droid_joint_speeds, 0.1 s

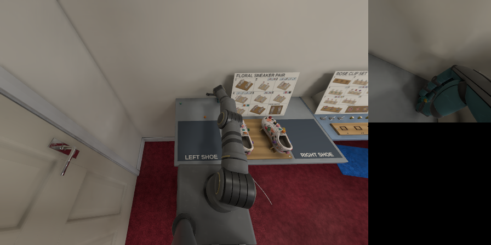R joints 11 85 17 30 -52 37 47, 714 -122 814, -1 -9 -100, 88 -48 4, 12, tips 12 23 105, 21 46 106, 6 49 106. Torso joints 576. Base. Head 0 56. Camera 11 159 1537, 56 0 -83, 0 -100 0

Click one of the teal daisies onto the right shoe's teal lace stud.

[0.00, 0.00, 0.00, 0.00, 0.00, 0.00, 0.00, 1.00, 0.011, 0.035, -0.015, -0.006, 0.008, -0.010, -0.004, -0.001, -0.010, 0.000, 0.000, 0.000, 0.00, 0.00, 0.00]
